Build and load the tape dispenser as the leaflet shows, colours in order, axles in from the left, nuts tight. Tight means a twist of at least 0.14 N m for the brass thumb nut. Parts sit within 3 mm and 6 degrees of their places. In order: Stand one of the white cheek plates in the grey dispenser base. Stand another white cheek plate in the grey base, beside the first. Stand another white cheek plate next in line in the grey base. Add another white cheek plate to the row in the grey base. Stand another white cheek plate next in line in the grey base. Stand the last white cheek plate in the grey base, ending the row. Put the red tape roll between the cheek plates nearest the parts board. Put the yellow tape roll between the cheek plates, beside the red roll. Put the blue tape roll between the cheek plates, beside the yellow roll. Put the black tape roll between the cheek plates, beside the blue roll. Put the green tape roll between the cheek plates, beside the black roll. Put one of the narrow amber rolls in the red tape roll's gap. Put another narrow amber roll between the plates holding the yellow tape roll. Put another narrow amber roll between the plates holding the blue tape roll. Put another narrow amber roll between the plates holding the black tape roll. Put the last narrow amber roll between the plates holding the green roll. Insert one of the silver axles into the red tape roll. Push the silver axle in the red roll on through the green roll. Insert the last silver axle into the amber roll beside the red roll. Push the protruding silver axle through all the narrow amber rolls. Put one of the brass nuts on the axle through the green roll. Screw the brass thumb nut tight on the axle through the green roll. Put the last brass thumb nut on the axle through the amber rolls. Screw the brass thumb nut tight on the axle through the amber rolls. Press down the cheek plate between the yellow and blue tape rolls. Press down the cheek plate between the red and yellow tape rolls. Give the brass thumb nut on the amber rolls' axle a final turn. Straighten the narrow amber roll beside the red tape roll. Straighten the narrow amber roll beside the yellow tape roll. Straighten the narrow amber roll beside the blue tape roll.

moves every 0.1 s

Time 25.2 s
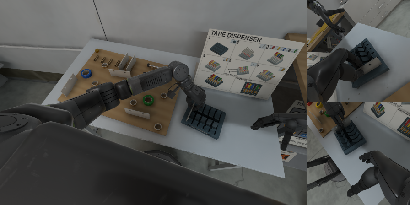C562 R612633284452566442471551581096t515488623i521606624m504606625r487607622l472604602e634569219 L549651325507600496413508549000t515461624i524447626m507447625r490457556l478458551e455606313 E519561

hold
hold
L499502500t501493498i499503499m499504498
L499504500t499500500i500501500m500501500
Lt500501500i500499500m500499500
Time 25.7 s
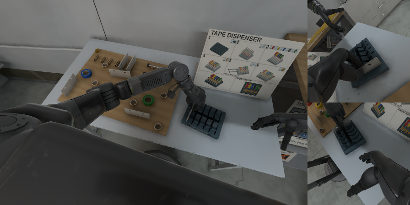C562 R612633284452566442471551581096t515488623i521606624m504606625r487607622l472604602e634569219 L549652325507600496413508549000t515462624i524446626m506447626r490457556l478458551e455606313 E519561

Lt500501500i500498500m500498500
Lt500502500i500497500m500497500
Lt500502500i500497500m500497500
L499494499t500508500i500491500m500491500r500500503l500501503
